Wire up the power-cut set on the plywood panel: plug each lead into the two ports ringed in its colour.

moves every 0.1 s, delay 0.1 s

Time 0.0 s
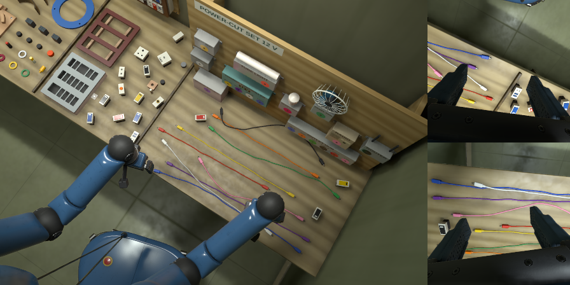C574 R533842284500600500404500529094e473806238 L428842326500600500404500529094e371805274

hold
R498499501501500500500 L499499501501500500500
R495497503504500499500 L496497502503500499500
R486492509508500498500 L491493505507500498500
R475487514511500496500 L484487508512500496500
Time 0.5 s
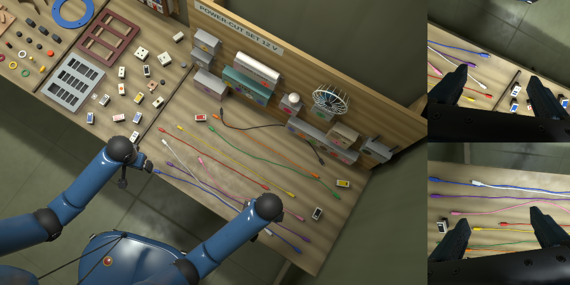C574 R532841285501600504404500529094e472807237 L427841327501600503404500529094e371805274

R466482519514500495500 L478482510515500495500
R460480522516500496500 L474480512516500496500
R458478524516500496500 L473479513516500496500
R459478524515500496500 L474478514515500496500
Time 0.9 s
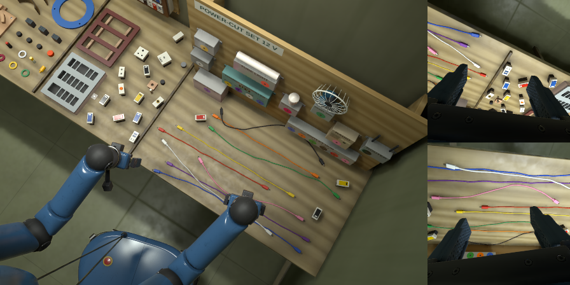C574 R517833294508596525404500529094e461810231 L418833332508596525404500529094e362808267

R459479524515500496500 L475478514515500496500
R459479524515500496500 L475478513514500496500
R458478524514499496500 L474478512514500496500
R458477523514499497500 L473477513514500496500
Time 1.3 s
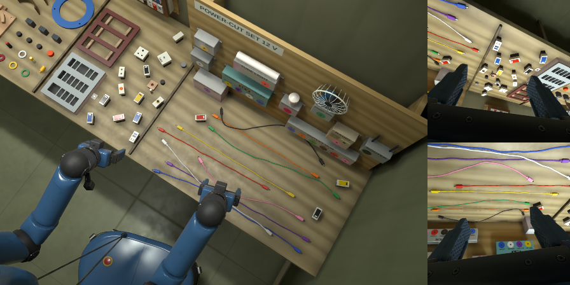C574 R499823305515588546404501530094e451811222 L407823338514588546404500529094e353811259

R458477523514500497500 L473477513513500496500
R458477523513500497500 L473478512513499497500
R460478522512499497500 L474479512513499497500
R463480520512499497500 L476479511512500497500
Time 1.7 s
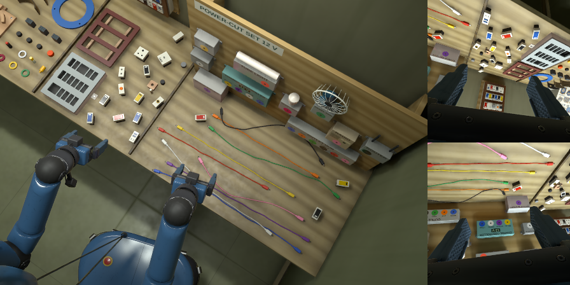C574 R478812316520575564404500529094e448811215 L393812344519574564404500529094e345811250

R470484516510500497500 L482483509509500497500
R480489511506500498500 L488489506506500498500
R490494506503500500500 L494494503503500500500
L498498501
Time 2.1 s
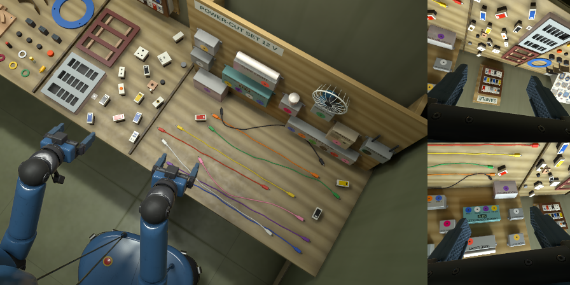C574 R468807322522567571404500530094e449811214 L387807347522567571404500529094e343811246

L500500500501500500500
hold
hold
hold
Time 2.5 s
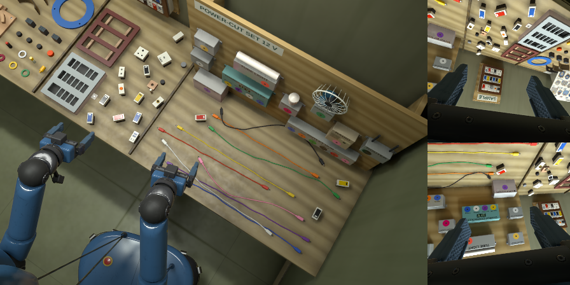C574 R469807322522567571404500530094e449811214 L387807347522567571404500530094e343811245

B502498499
B506494495
B512488491
B519483486
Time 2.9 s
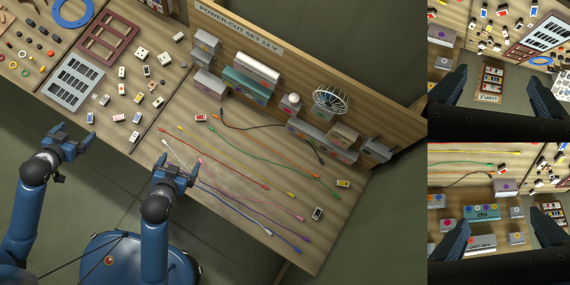C574 R472806322523567571405500531094e452811214 L391807348523567571405500531094e347811248

B525477482
B529472479
B532469477
B535466474
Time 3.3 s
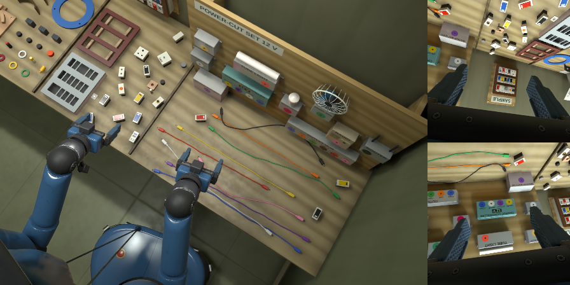C574 R491807325526567569407500536094e462811218 L411807355527567570407500536094e358811256

B537464472
B537463471
L501499500 B537463471
B537464472
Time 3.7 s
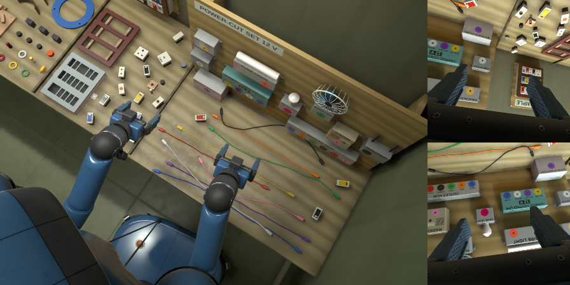C574 R524807327533567566411500545094e487811223 L448807365533567567411500545094e388811272

B535466474
B532469476
B528473479
B524478482
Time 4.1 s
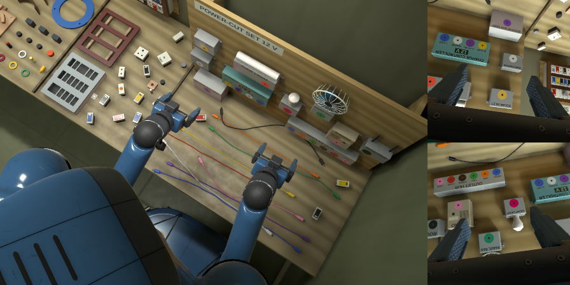C574 R550807326538567564414499551094e505811226 L477807370538567564414500551094e410811282

R497498499 B518483486
B512488490
B507494495
hold
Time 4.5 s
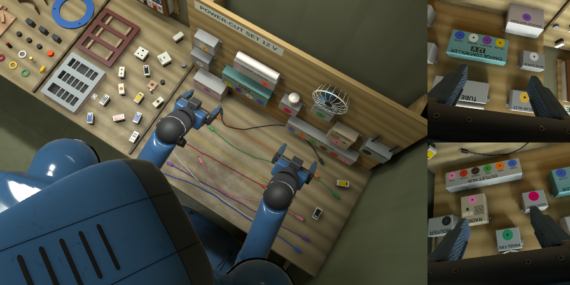C574 R561807325540567563416499554094e512811226 L489807371540567563416499554094e419811285

hold
R497499500500500499500
hold
hold
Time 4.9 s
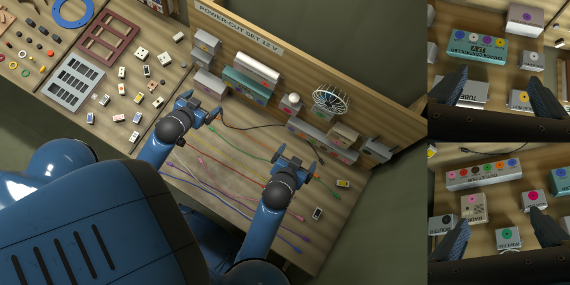C574 R559806325540567563416500554094e512811226 L488807371540567563416500554094e419811285

hold
R501503500 L501502500
R499508500e500509500 L499509500e500509500
R499515500e500518501 L499516500e501518501
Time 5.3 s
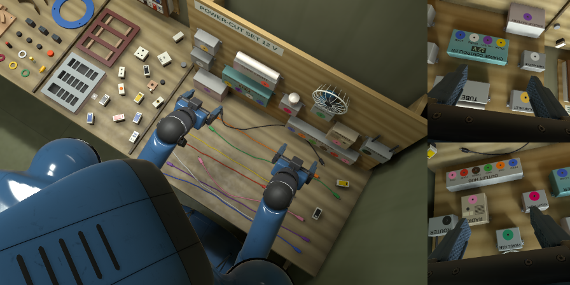C574 R560808325540567563416500554094e512811226 L489807371540567563416500554094e419811285

R499519500e500522501 L499519500e501522501
R500517500e500519501 L500516500e501519501
R501511500e500512501 L501511500e500512500
R501503500
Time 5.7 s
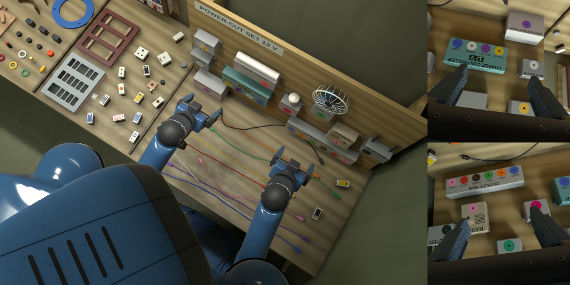C574 R560816325540567563416500554094e512820226 L488816371540567563416500554094e419820285

hold
hold
hold
hold
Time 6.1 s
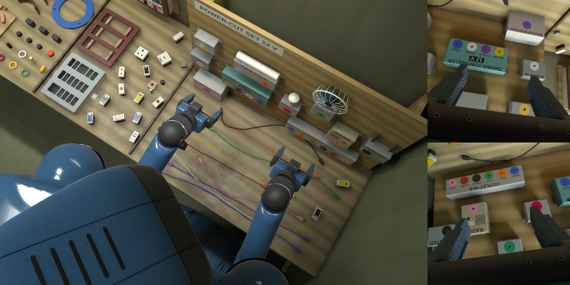C574 R560816325540567563416500554094e512820226 L488816371540567563416500554094e419820285

R500503502500502500460 L501503501500499500460
R501507504500506501460 L502507503500499500460
R502512506499511502460 L504512506500498500460
R502517509499514503500 L506517509499496500500
